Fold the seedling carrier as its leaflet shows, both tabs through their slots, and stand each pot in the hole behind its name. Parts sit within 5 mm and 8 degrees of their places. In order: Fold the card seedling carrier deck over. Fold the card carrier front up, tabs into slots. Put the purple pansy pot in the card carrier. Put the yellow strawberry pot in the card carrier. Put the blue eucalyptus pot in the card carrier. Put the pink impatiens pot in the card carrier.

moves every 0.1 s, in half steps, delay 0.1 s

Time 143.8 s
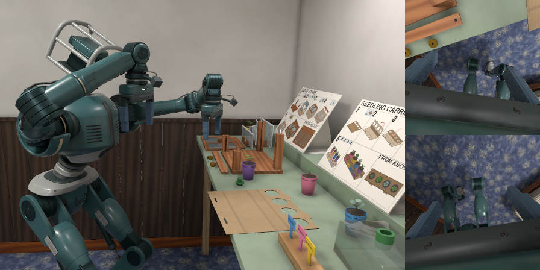C512 R454548489500600500458500409110e404526444 L513570563501600499457500410110e493545629

hold
B501499502
B503496506
B506492511
B509487517
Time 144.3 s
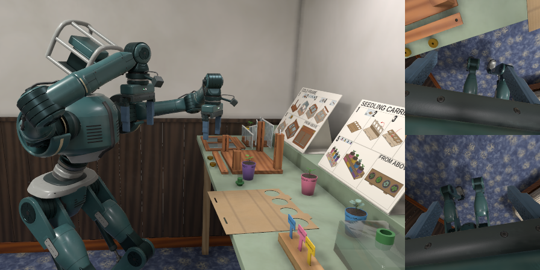C512 R456548489500600500459500409110e407526442 L514570563501600499459500409110e492545629

B511483523
B514479528
B517476533
B519474537
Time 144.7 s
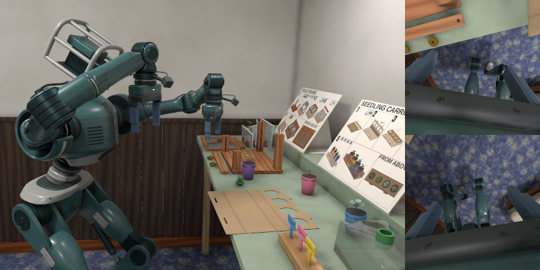C512 R464548484500600500467500406110e419526434 L515569564501600499467500406110e488545627

B521472540
B523469544
B524467547
B525465549
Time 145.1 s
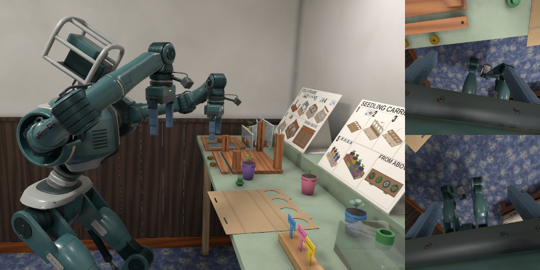C512 R477548480500600500480500402110e439526423 L517570565501600499480500402110e482545624

B526464550
B527464551
B527464551
B526464550
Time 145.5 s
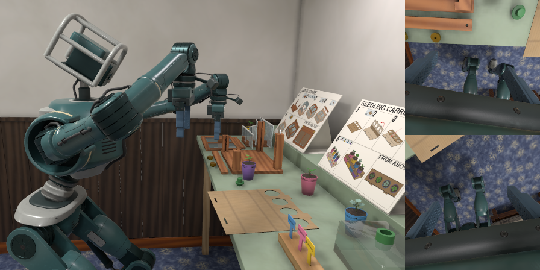C512 R492548476500600500493500400110e458526416 L520570567501600500493500400110e477545621

B525465549
B524467547
B524469545
B522470542
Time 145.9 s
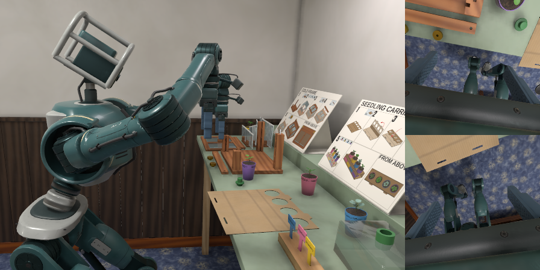C512 R509548475500600500510500401110e490526410 L522570569501600500510500400110e470545615

B520472539
B517476534
B515479529
B512482525
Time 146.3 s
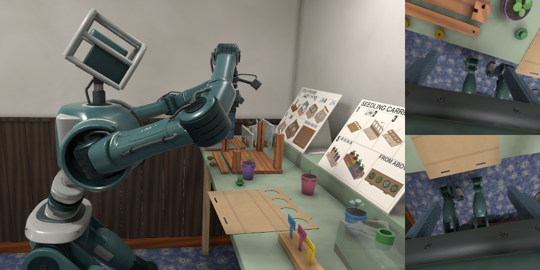C512 R520548476500600500520500402110e504526409 L523570570501600500519500402110e468545611

B510486520
B507490514
B504494508
hold
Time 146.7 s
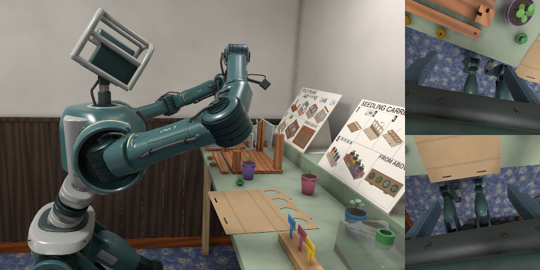C512 R526548477500600500525500403110e516526410 L524570571501600500525500403110e466545609

hold
hold
hold
R535530500501502496460e493496489 L505514460502502491464e501486498
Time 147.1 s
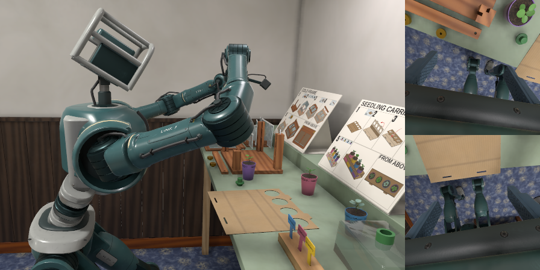C512 R525548477500600500525500403110e516526410 L523570571501600500525500403110e466545609

R568558502502502491460e489492482 L507530418503502485500e507472488
R580568499504504489460e490494484 L510536403504502483500e520480481
R582568499503504487460e500508492 L510536405504502481500
R582568501501504487500e510524500 L508534405504504481500
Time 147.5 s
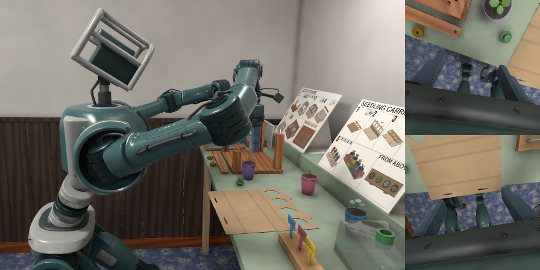C512 R539560477506600501523500403087e514525407 L525576555512599503524500403082e468542606

R582570501502504489500e513528503 L508536404504504483500
R582570501504502489500e514530505 L510536405502504483500
R582570501503502487500e516538506 L510534403502504481500
R581570501503504487500e520544514 L508534405504502481500
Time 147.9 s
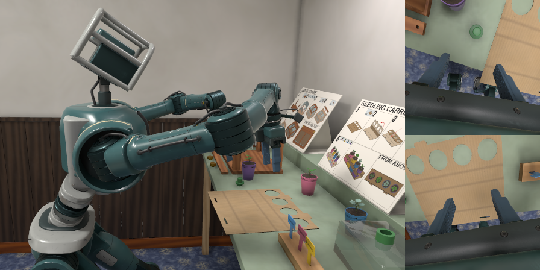C512 R557575477514599503521500402060e517531408 L527584534525597505521500402074e477542598

R581568501503504487500e518542516 L508532405504502481500
R580568499503504487500 L508534405502504483500
R580570499503504487500 L508534404502504483500
R582570501501504487500 L508534405504504481500
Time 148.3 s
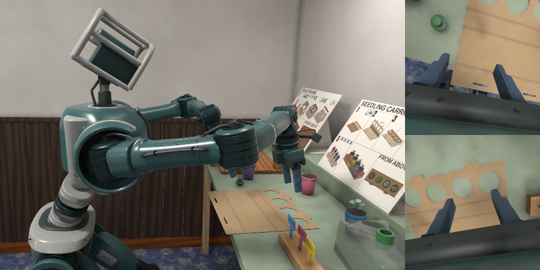C512 R577592478524597504518500402060e522542412 L530592510540591507519500402074e490544579

R576564500502504489500 L508532405504504481500
R548540501 L510532405504502481500
R516514500501500496500 L508530412502502483500
L503518444502502489500
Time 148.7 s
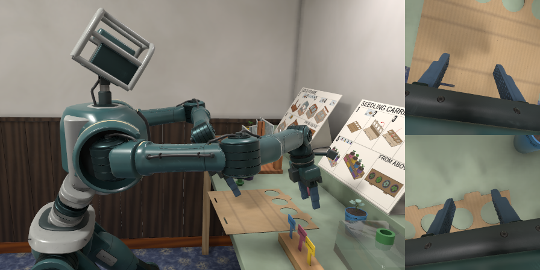C512 R587601478528596505516500401060e524547417 L532599489552585509517500401074e497546559

hold
hold
hold
hold
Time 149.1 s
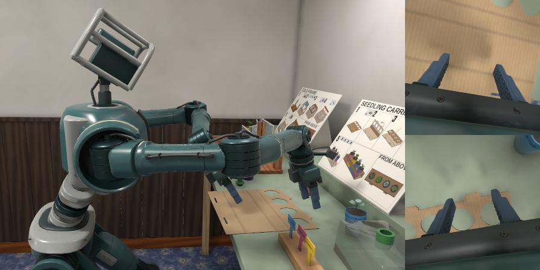C512 R587601478529596505516500401060e524547417 L532600487554584509516500401074e497546556

L500500500
R503514503501500498487 L506512501500500492500
R506540507502498491500 L514532499503502479500
R506552507500498492500 L514538499504502474500
R505540503501500496500 L508532498504500474500
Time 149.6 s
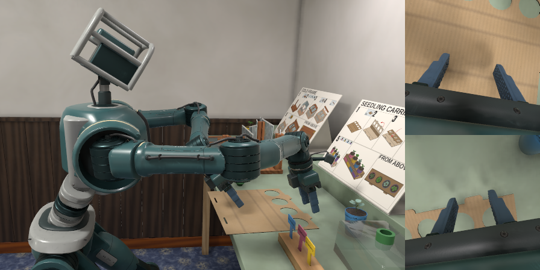C512 R588608479533594506517500401047e524550416 L534605487564576510516500401074e497548555

R500526502 L504526499502500481500
R500522500 L502524500
R500516500500500500480 L500522502
R500512500 L500528502
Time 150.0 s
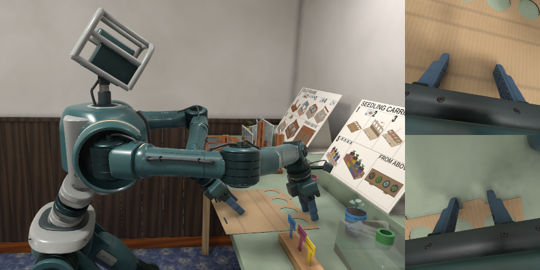C512 R588611479534594506517500401046e524552416 L534609487571570511516499401074e498550553

R500504500499500504500 L500532502501500504500
R502494500498500511500
R502488500498500511500 L499532502
R502490500
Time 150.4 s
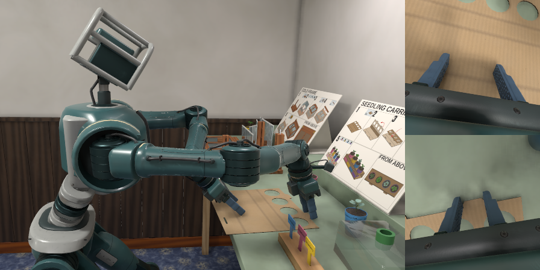C512 R588610479530595506517500401035e524552417 L535609487572568511516499401074e498550552

R502498501499500502491
hold
R502500501500500500500
hold
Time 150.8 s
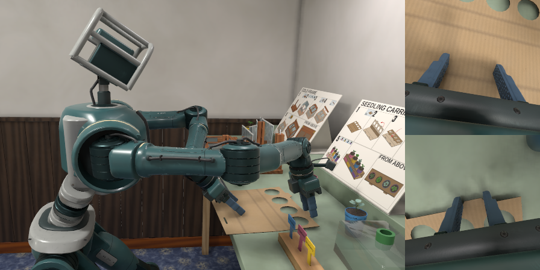C512 R588609479529596505517500401034e524551419 L535609487572568511516499401074e498550552

R502502500
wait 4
R504504499
hold
R504504499
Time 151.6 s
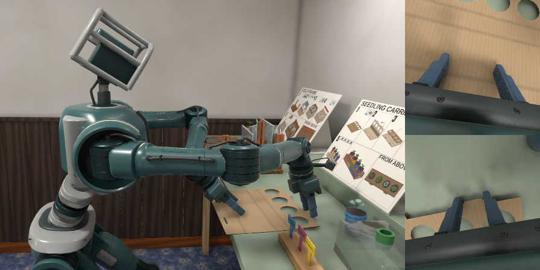C512 R588610479529596505517500401034e524551418 L535609487572568511516499401074e498550552

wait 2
R504502499500500500540
R504502499500500500540
R504504501500500500540
hold
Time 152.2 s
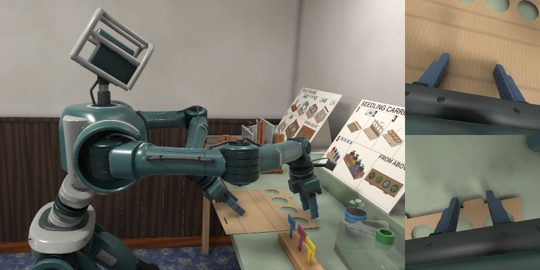C512 R588610479529596505517500401048e524551418 L535609487572568511516499401074e498550552

hold
R502502500
hold
hold
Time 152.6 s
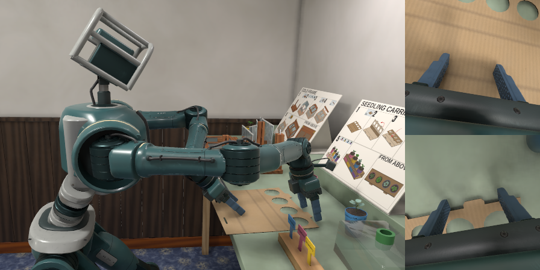C512 R588610479529596505517500401080e524551418 L535609487572568511516499401074e498550552

R502508508498500509525
R503518522495500524500
R500520525496500528500
R494514516498500519500
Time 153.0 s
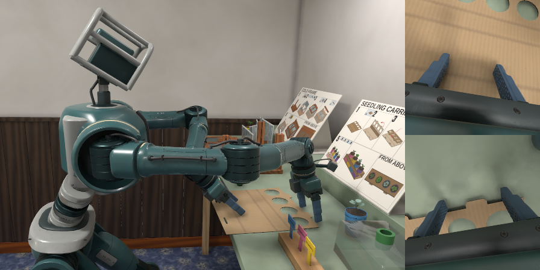C512 R589612482519598503517500401098e526553428 L535609487572568511516499401074e498550552

R491510504498500511500
R490508502498500507500
R492500500498500507500
R494490499498498509500
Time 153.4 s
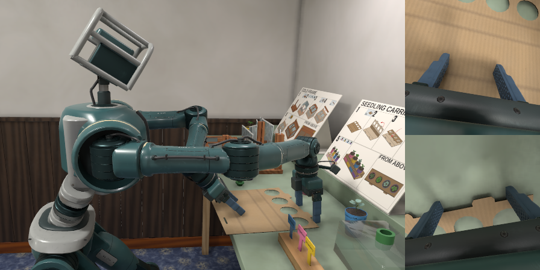C512 R587612483512599502516500401104e526553430 L535609487572568511516499401074e498550552

R494478501501496512500
R494470501507488513500
R490466500516484515500
R480466501525490517500
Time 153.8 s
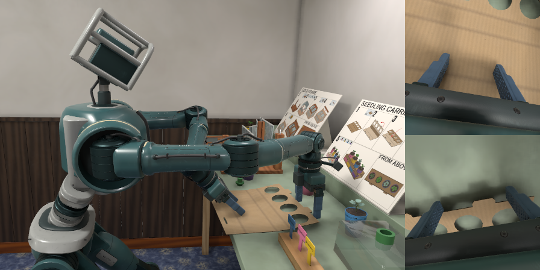C512 R587606483504600506521505402104e526551432 L535609487572568511516499401074e498550552

R468464497530496515500
R456454496531498511500
R443444495529498508500
R432434492522496507500
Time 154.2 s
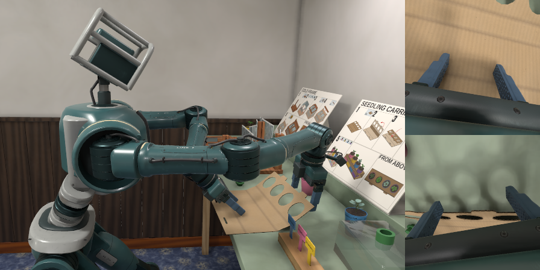C512 R581598483496597525521526406105e525551421 L535609487572568511516499401074e498550552

R425436489514494505500
R419448489507494502500e474478436
R421474488502494501500
R434502489500492502500
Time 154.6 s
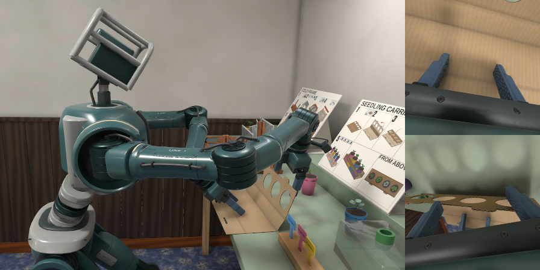C512 R564584481492593536523537410105e520548405 L535609487572568511516499401074e498550552

R451526491499490504500
R468538495499484502500
R466546496500482502500
R451558493497484503500
